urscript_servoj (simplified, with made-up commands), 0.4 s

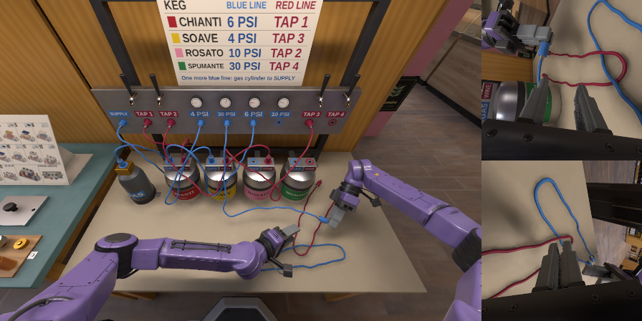R joints 61 59 99 76 70 125 80, 409 -328 92, -59 39 -70, -71 16 69, 7. L joints 43 20 84 107 -31 43 -23, 369 -176 96, 50 -79 -37, -32 23 -92, 38. Torso joints 763. Base. Head 1 48. Camera 129 0 738, 67 1 -74, 1 -100 0
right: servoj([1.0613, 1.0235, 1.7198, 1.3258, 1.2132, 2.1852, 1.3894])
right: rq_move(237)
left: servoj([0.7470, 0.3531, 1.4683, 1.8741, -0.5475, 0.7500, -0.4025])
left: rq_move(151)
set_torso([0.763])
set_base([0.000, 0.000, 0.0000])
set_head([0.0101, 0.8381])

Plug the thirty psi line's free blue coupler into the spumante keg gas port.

right: servoj([1.0614, 1.0225, 1.7194, 1.3243, 1.2134, 2.1859, 1.3884])
right: rq_move(255)
left: servoj([0.5083, 0.1570, 1.5581, 1.5709, -1.3000, 0.6784, -0.1793])
set_base([0.000, 0.000, 0.0001])
